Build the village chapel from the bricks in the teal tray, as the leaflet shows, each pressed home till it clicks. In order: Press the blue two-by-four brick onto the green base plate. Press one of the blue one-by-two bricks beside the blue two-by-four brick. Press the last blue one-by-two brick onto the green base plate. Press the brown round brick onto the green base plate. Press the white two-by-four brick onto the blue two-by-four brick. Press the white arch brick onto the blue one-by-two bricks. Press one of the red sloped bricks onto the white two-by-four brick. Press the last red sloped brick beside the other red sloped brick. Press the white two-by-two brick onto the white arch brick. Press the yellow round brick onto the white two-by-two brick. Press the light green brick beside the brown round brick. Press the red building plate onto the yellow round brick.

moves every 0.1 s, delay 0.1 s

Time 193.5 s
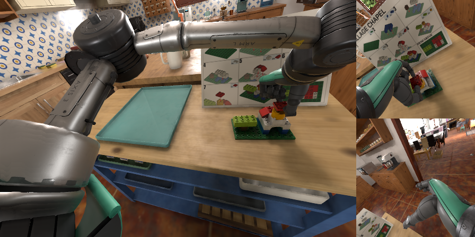C539 R613480243509553584599501489096t515488623i521606624m504606625r487607622l472604602e590507138 L558562319505600499485500401015t518474607i518432607m507455563r490457556l478458551e469507315 E538525

L500505499
L500503499e501496498
L500501499e501498499
L499500500
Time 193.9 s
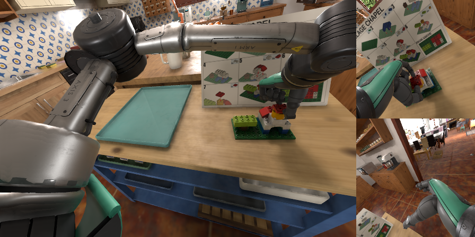C539 R613480243509553584599501489096t515488623i521606624m504606625r487607622l472604602e590507138 L558564319505600499485500401015t518474607i518432607m507455563r490457556l478458551e469507315 E538525

L498501501
L499501502
L501501502
L502501500
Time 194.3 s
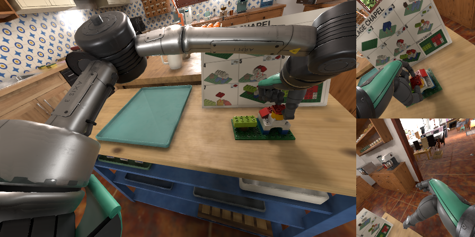C539 R613480243509553584599501489096t515488623i521606624m504606625r487607622l472604602e590507138 L558564319505600499485500401015t518474607i518432607m507455563r490457556l478458551e469508315 E538525

Lt500488495i501511496
L500502498
L499502499
hold
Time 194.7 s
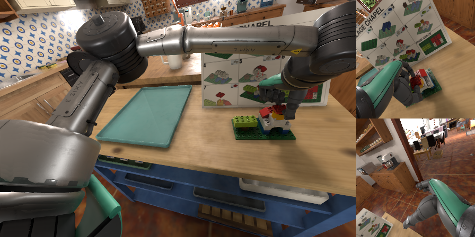C539 R613480243509553584599501489096t515488623i521606624m504606625r487607622l472604602e590507138 L559565319505600499485500401015t517474606i517432608m507455563r490457556l478458551e469508315 E538525

L499502500
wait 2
Lt500494498i501506498
L499501500t500500501i500501500
L499500500t500501500i500499500
Lt500502500i500498500
L499499500t500503500i500497500
L500498500t499503500i499497500
L500494500t499503500m500501502r500501502l500501501
L500491500t500498500i500503500m500501512r500503510l501503509
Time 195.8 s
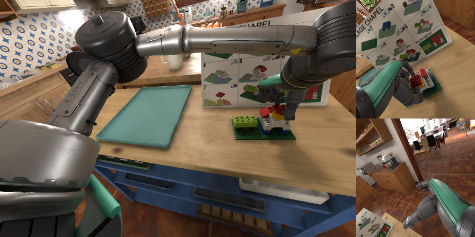C539 R613480243509553584599501489096t515488623i521606624m504606625r487607622l472604602e590507138 L558564319505600499485500401020t517477606i517428608m507455563r490457556l478458551e469508315 E538525

L500492500t501496500i501504499m500501510l501503508
L500494499t500499500i500502500m500500507r500501507
Lt500498499i500503499r500500502
Lt500495498i501506498m500500498r500500498l500499498
